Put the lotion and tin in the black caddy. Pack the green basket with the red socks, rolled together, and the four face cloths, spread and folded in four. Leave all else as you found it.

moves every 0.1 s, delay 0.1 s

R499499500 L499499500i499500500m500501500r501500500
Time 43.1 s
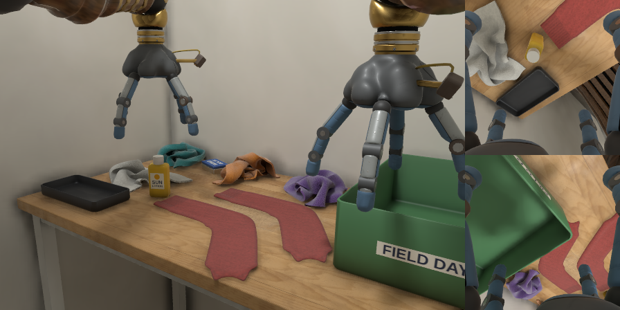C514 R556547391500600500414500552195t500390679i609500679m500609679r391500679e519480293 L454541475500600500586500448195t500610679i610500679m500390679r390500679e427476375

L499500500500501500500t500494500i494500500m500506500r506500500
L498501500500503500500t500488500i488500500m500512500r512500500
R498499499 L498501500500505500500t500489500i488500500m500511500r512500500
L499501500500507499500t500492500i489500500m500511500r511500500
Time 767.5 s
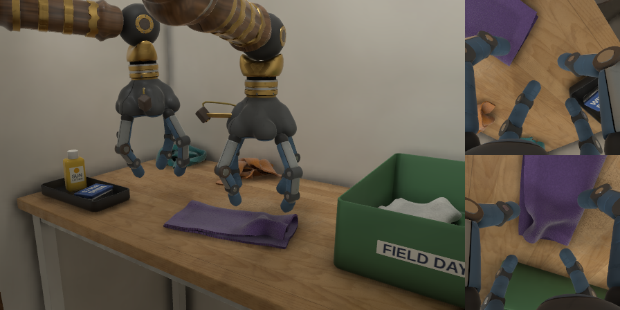C514 R512565426500600500582500557089t500446679i575500679m500554679r425500679e473468333 L457558452505600501443504418040t500542679i570500679m500483679r431500679e364468401

R495500503501512500500 L490489510499507503500
R495500503501512500500 L491490510500508502500e501500505
R495500503500512500500 L492490510500508502500
R495500503500513500500 L493491509500508502500
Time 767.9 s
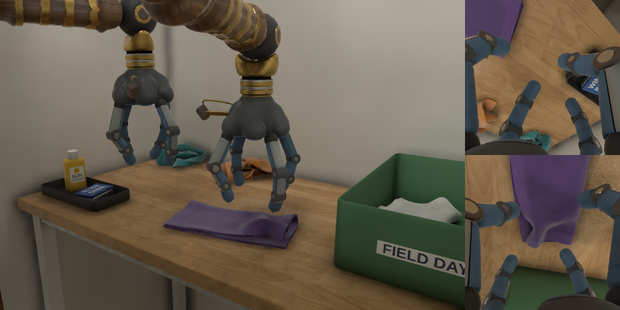C514 R510565429500600500593500538089t500446679i575500679m500554679r425500679e473468334 L452553457501600500433501426040t500542679i570500679m500483679r431500679e364468402

R495500503500512501500 L495492509500508501500
R495500502500512501500 L496492509501508500500
R496500502500512500500 L496492509501508500500
R496500503500512500500 L495492508500509500500
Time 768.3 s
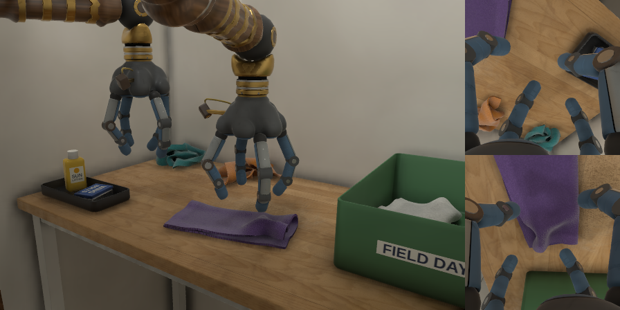C514 R508565430499600500598501519089t500446679i575500679m500554679r425500679e474468335 L450549462501600500424500435040t500542679i570500679m500483679r431500679e364468403

R495500503501512500500 L495492509500509500500
R495500503501512500500 L496492509500508500500
R495500503500512500500 L496492509500508500500
R495499503500512500500 L496492509500509500500
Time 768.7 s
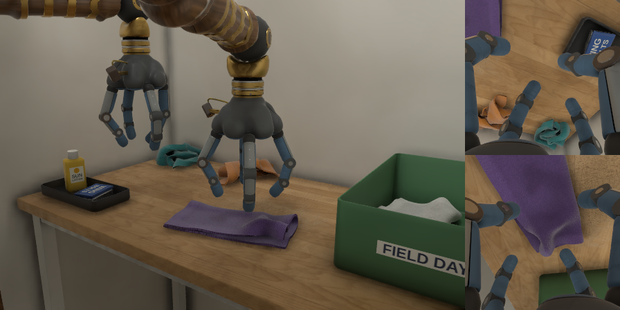C514 R506565432500600500600500499089t500446679i575500679m500554679r425500679e474468336 L448546466501600499416500446040t500542679i570500679m500483679r431500679e365468403

R495499503500512500500 L496492509501509500500
R495500503500512500500 L495492509501508501500
R496500502500512500500 L495493508500508501500
R495500502500512500500 L496493508500508500500
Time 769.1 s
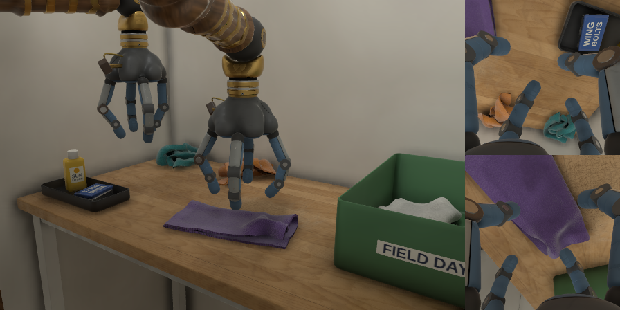C514 R504565434500600500598500480089t500446679i575500679m500554679r425500679e475468337 L446543471500600500409500458040t500542679i570500679m500483679r431500679e366468404

R495500503500512500500 L495492509500509500500
R495500502501511500500 L495492509500508500500
R496500502501511500500 L496493508501507500500
R497500501500509500500 L497494506501506500500
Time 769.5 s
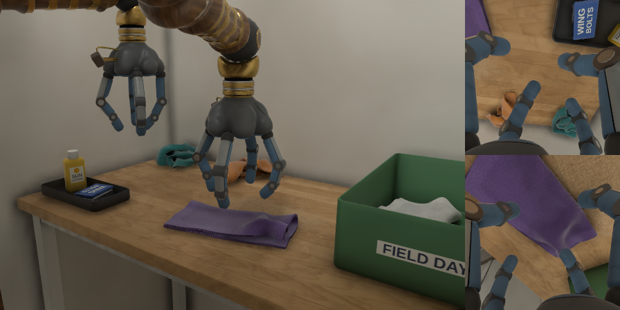C514 R502566435500600500593500463089t500446679i575500679m500554679r425500679e475468338 L444540475501600499405500470040t500542679i570500679m500483679r431500679e367468404

R497500501500506500500 L498495504500505500500
R498500501500504500500 L499497502
hold
R500499499
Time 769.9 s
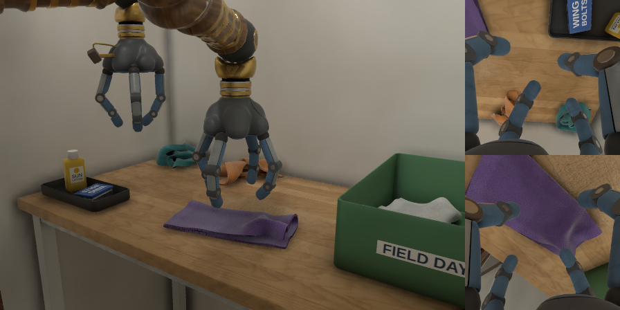C514 R501566436500600500589500454089t500446679i575500679m500554679r425500679e475468338 L443538477501600500403501476040t500542679i570500679m500483679r431500679e368468405

hold
hold
R500501498500501500500
R501503497500502500500
R501506496500504500500
